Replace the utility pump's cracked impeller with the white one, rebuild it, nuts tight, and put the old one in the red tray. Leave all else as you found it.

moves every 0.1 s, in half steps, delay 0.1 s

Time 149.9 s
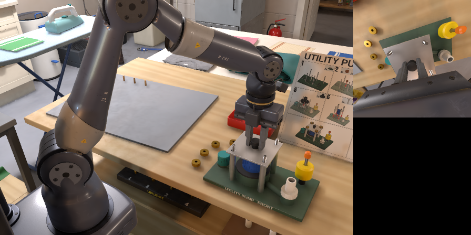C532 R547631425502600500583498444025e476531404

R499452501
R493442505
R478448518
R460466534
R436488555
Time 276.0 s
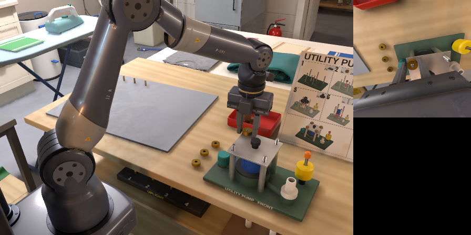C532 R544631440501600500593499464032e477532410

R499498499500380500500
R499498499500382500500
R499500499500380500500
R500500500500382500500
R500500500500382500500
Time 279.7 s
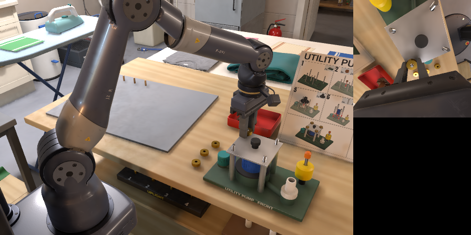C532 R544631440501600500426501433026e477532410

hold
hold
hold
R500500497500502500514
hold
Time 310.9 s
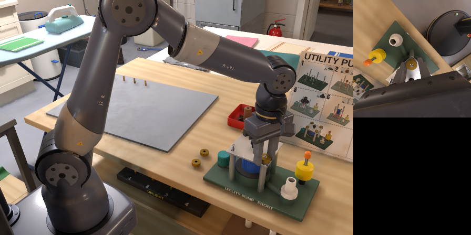C532 R550631410501600500418501443032e477531398

R499500499499380501500
R499500499499384501500
R499498501500382500500
R499498499501380501500
R499500499500378500500
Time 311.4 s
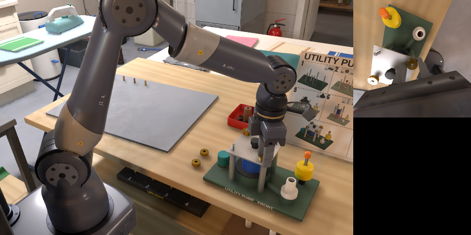C532 R550631410501600500516499401032e477531398

R500500500500380500500
R499498501500380500500
R500500500500378500500
R499500499500380500500
R499500499500380500500
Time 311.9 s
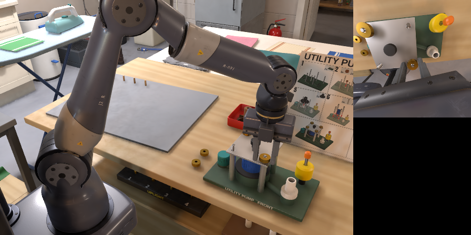C532 R550631410501600500596499472032e477531398

R499498499500382500500
R500498500500380500500
R499498501500380500500
R499500501500384500500
R499500499500402500500
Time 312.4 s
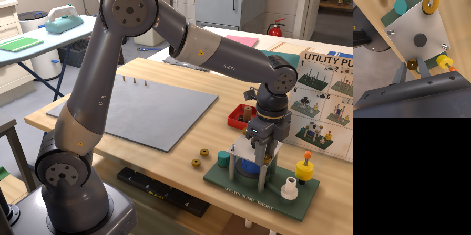C532 R550631410500600500567500574032e478531398

R499500499500424500468
R499498499500458500500
R500498500
hold
R500498500501500499500
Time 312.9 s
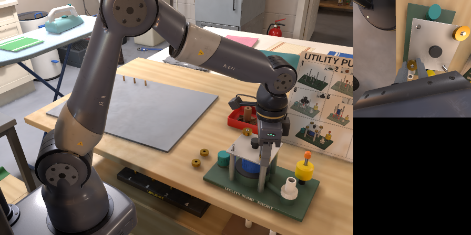C532 R550631410500600500516500599024e478531398

hold
hold
R500498500500548500500
R500498500500596500500
R500498500500612500500
R499498499499612499500
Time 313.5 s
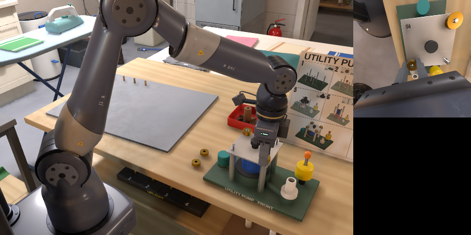C532 R550631410500600500549500587024e478531398

R499498499499612499500
R499498499500614500500
R497498497500614500500
R497498497500614500500
R497498497500614500500
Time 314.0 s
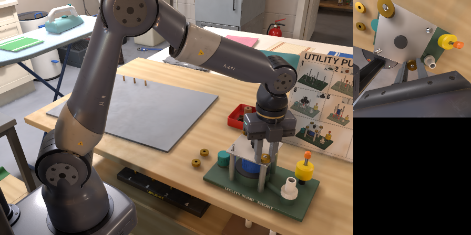C532 R550631410501600500600499500024e478531398

R497498497500612500500
R496498499500612500500
R496498499500614500500
R494498497500614500500
R494498497500612500500
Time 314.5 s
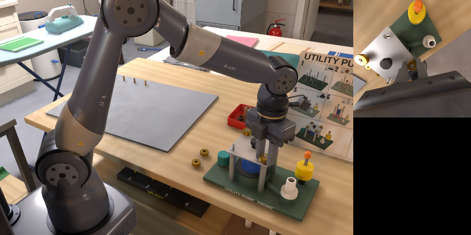C532 R551631410501600500548500412024e478531398

R494498500500612500500
R494498500500612500500
R494498500500596500500
R494498500500582500500
R493498502500574500500
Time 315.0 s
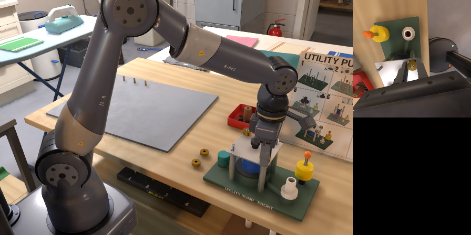C532 R551631410501600500452500412024e478531398

R494498503500574500500
R496498502500574500500
R497498500500570500500
R499498499501544501500
R497500500501520501500
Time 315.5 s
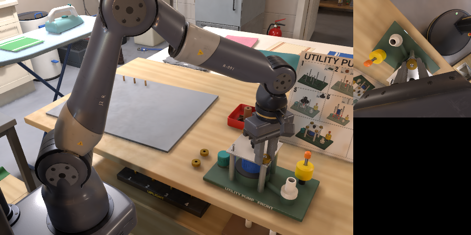C532 R550631410501600499409501459026e477531398

R497500497500506500500
hold
R497500497500500500514
hold
hold
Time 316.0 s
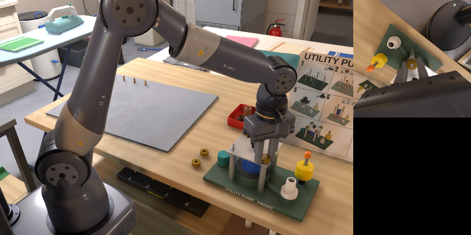C532 R550631410501600500406501467029e478531398

R499498501
R499494501
R500474500
R499452501500496500500
R488446508500474500500
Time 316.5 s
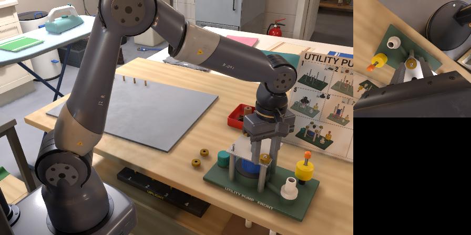C532 R550629410501600500406501467040e477530398

R475456518500450500500
R455476534500424500500
R436490549500404500500
R425502558500396500500
R423508560500394500500
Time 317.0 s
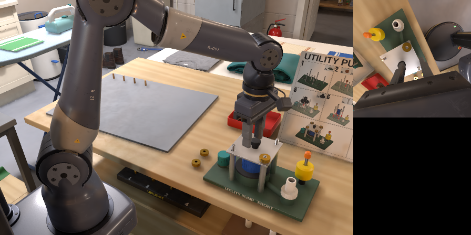C532 R541620417501600500437501423040e466526399

R425512558500392500500
R425518558499392501500
R430532555499392501500
R436548549501390501500
R446564540501394501500
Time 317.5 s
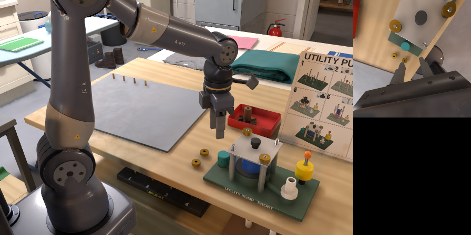C532 R520625433501600499532499405040e455523402

R456576533501394501500
R466582525501394501500
R474580519500402500500
R485566511500434500500
R494544503500468500500
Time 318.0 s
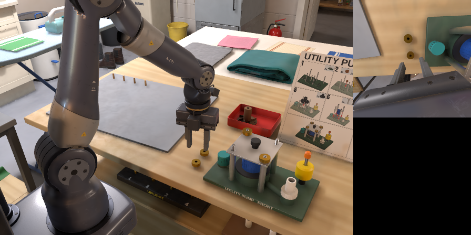C532 R509646442501600500597499475040e461526409

R499524499500488500500
hold
hold
hold
hold
hold
